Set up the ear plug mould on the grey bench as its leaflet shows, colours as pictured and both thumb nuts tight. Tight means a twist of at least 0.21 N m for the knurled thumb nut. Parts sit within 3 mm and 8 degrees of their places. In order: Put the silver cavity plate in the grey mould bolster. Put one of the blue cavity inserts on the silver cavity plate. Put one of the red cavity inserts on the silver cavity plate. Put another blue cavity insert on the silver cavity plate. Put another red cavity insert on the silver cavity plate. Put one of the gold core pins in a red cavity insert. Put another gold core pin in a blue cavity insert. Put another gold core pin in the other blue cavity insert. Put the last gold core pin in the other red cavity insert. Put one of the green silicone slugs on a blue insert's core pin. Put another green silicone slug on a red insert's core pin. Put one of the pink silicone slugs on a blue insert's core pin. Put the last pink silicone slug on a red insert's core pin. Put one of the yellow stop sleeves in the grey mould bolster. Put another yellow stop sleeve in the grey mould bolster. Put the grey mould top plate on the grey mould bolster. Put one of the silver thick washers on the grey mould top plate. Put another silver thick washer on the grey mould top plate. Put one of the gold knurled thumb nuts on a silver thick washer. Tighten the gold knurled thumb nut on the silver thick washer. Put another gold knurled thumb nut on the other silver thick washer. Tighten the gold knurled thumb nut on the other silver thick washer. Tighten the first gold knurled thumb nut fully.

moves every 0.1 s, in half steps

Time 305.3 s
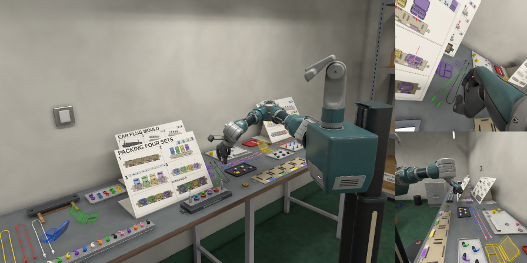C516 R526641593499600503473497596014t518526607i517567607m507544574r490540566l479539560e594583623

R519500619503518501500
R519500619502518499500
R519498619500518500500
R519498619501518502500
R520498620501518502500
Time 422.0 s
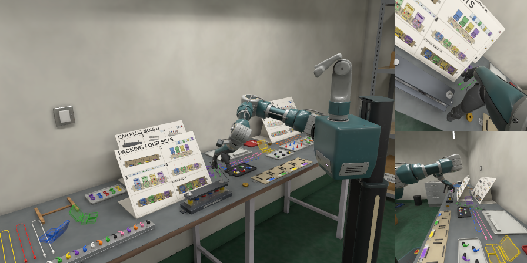C516 R524636557500600499439501579096t516489623i522605625m506600626r490540566l479539560e566572615

hold
hold
R510498524500498500500t500504501i500497501m500498500
R518498551500494500500t500510501i500491501m500492500
R528500583500492500500t500515501i500487501m500489500
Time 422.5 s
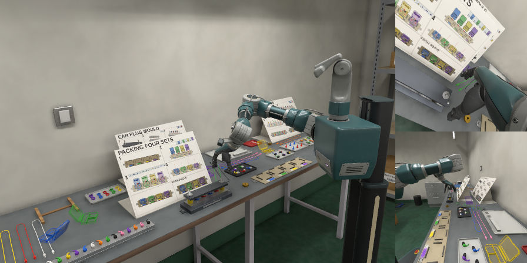C516 R525636562500600499437501578094t516493624i524601626m506603626r490540566l479539560e569573620

R533500600500490500500t499513500i500489500m500489500
R536498610500490500500t499511500i500490500m500489500e602516595
R536498610500488500500t500512500i500490500m500489500e612522588
R538498609502488499500t500513500i500490500m500488500e623526582
R538500611502488499500t500505500i500490500m500488500
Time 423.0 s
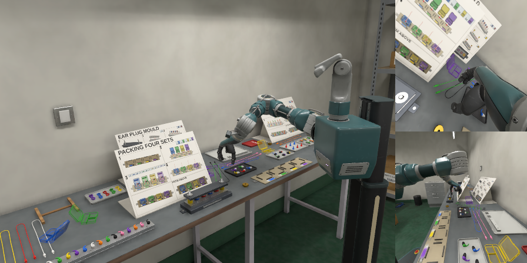C516 R533636590501600499430501572055t515513625i524583626m506585626r490540566l479539560e594578643

R537500612500490500500t500503500i500496500m500495500
R537500612500490500500t500502500i500496500m501495500
R537498612501490502500
R537498612503488501500i500497499m500497499
R538498611502488499500t501506499i500495499m500495499r500500498l500501498
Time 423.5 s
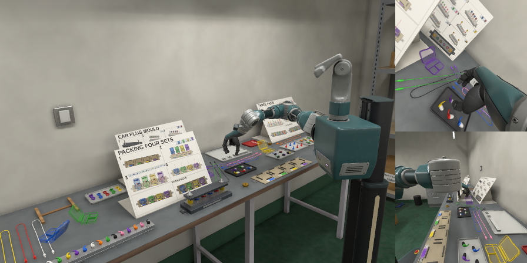C516 R542636619500600499423501564043t515517625i524576626m507576626r490540566l479539560e628591653

R540500610500486500500t500501500i500499500m500499500r499500500l501500500
R544500608500484500500i500501500r500500501e612558488
R550500607501482502500r500500501l500500501
R553498603501478502500
R557498603502476499500
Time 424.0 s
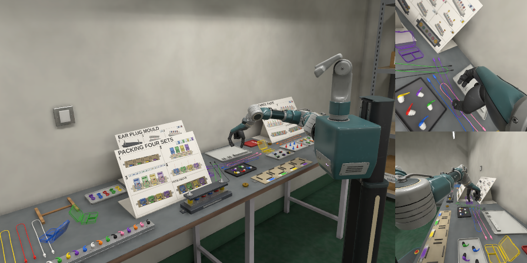C516 R553636647500600499415501552041t515519624i524575625m507575625r490540566l479539560e654604650

R559498602502474499500e566534474
R562500600500472500500e557532474
R566500599501470502500e544528477
R568500595503468501500e535518481
R569500592503466501500e518514488
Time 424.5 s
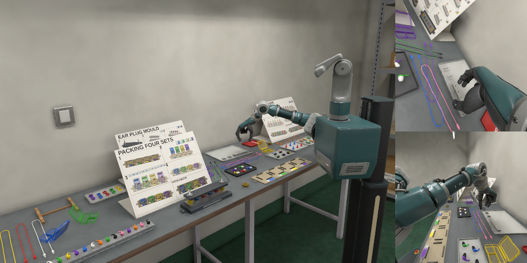C516 R569636673500600500405500530041t515518625i524575625m507575625r490540566l478539560e668610645

R570498594502466499500e504510495
R570498594500466500500e492504502
R569500592502466499500e481496510
R566500590503466501500e470488516
R563500584503468501500e461482521
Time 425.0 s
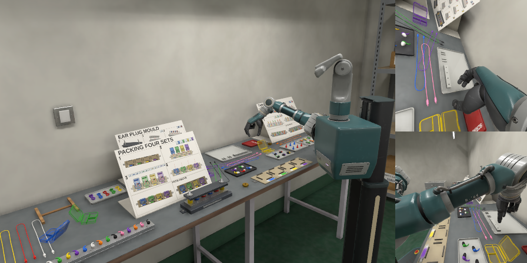C516 R586636698500600500400500501041t515518625i524575625m507575625r490540566l478539560e666611645

R553498569502474499500
R538498550502482499500
R520498525
hold
hold
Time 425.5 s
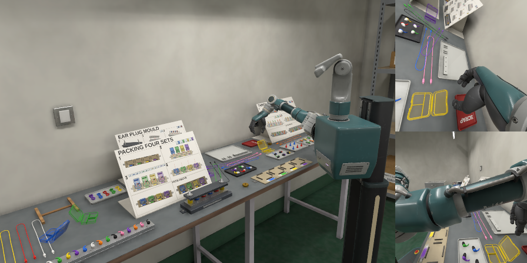C516 R595636709499600500401499488041t515518625i524575625m507575625r490540566l478539560e660607648

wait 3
R498500496
hold
R498498496
hold
hold
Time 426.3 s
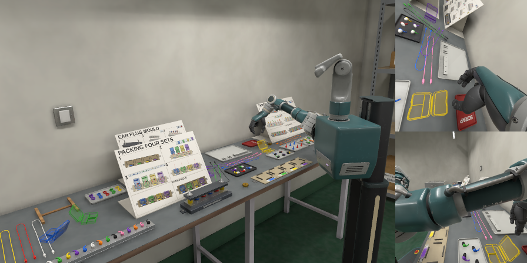C516 R594636709500600500401500488041t515518625i524575625m507575625r490540566l478539560e660607648

hold
B497498500
B488490500
B475480501
B462470501
B455465501
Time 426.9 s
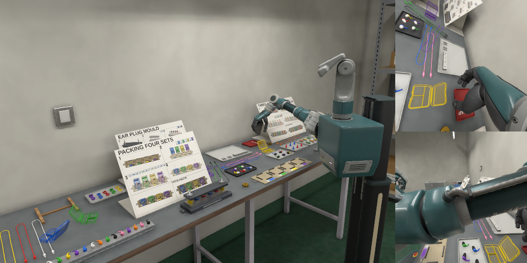C516 R601636716500600501401500487041t515518625i524575625m507575625r490540566l478539560e668607655

B454464500
R500498496500498500500 B459469501
B469476501
R494496492 B483487501
hold
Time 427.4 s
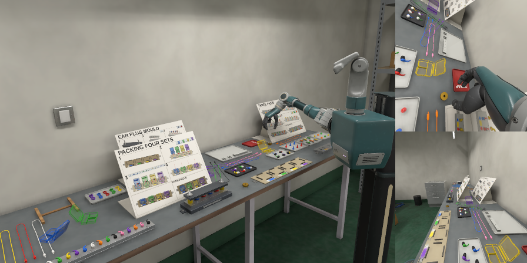C516 R621636731499600500401499487041t515518625i524575625m507575625r490540566l478539560e686607670

hold
hold
hold
hold
hold
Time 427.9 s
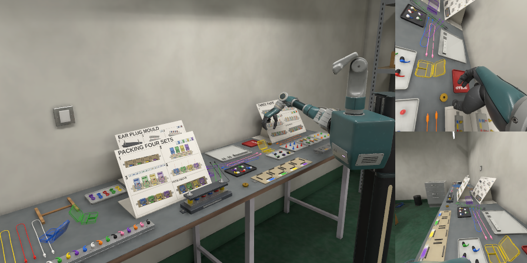C516 R619636730500600500401500487041t515518625i524575625m507575625r490540566l478539560e685607669

hold
hold
R500524496
R498552496
R498578496
